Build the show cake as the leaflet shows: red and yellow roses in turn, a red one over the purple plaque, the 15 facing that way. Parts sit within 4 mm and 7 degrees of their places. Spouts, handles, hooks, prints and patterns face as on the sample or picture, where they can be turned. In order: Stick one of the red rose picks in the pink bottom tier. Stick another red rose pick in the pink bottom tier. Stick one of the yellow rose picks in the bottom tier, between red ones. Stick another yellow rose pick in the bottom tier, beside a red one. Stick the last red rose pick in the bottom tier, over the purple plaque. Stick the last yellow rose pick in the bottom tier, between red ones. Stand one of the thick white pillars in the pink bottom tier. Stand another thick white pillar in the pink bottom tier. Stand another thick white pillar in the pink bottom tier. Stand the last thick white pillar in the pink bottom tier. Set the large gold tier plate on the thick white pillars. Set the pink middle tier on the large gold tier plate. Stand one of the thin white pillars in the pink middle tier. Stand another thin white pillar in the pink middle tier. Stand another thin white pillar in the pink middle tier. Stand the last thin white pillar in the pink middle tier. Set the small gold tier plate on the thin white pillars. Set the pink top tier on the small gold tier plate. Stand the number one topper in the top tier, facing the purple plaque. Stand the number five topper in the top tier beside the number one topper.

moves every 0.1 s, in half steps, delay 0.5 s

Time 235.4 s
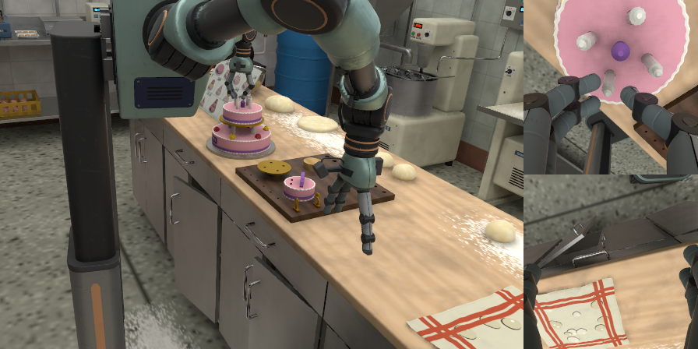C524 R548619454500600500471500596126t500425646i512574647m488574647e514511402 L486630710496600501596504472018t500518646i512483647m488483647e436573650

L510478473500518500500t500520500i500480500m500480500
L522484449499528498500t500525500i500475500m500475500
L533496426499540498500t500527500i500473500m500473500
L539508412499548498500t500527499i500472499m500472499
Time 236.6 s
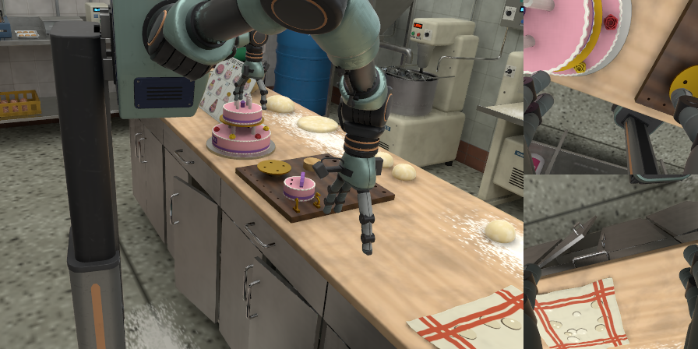C524 R548619454500600500471500596126t500425646i512574647m488574647e514511402 L499630684497600502569503428118t500570646i512435647m488435647e430578648

L540554416499552498500
L534556428500550500500
L527556443500544500500
L516548461498530501500
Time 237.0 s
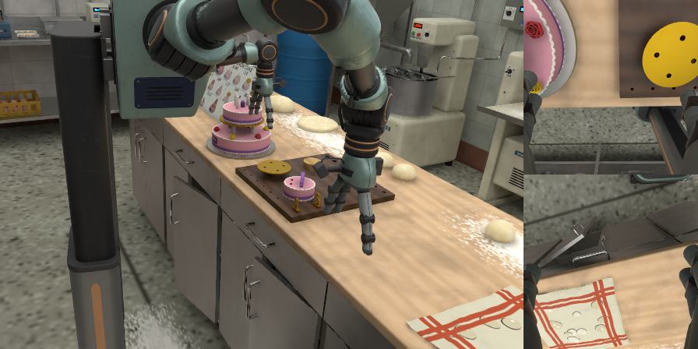C524 R548619454500600500471500596126t500425646i512574647m488574647e514511402 L510640665499600502534502406126t500575646i512426646m488426646e435592639

L507538480498520501500
L501518494
L497504500
hold
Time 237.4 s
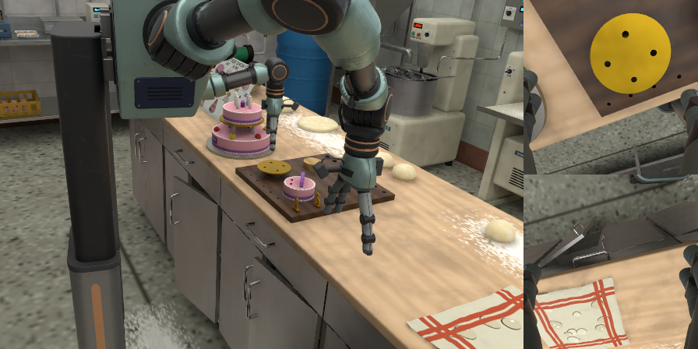C524 R548619454500600500471500596126t500425646i512574647m488574647e514511402 L519652647500600501496501400126t500575645i512426647m488426646e444606623

hold
hold
hold
L498500501
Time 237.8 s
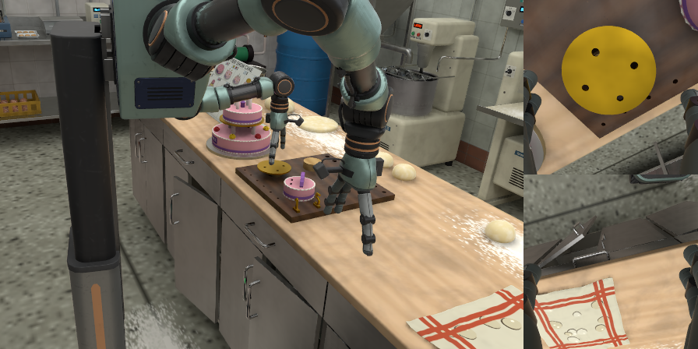C524 R548619454500600500471500596126t500425646i512574647m488574647e514511402 L521660641499600500479500402126t500575645i512426647m488426646e447611616

hold
L498498501
L498498501
hold
hold
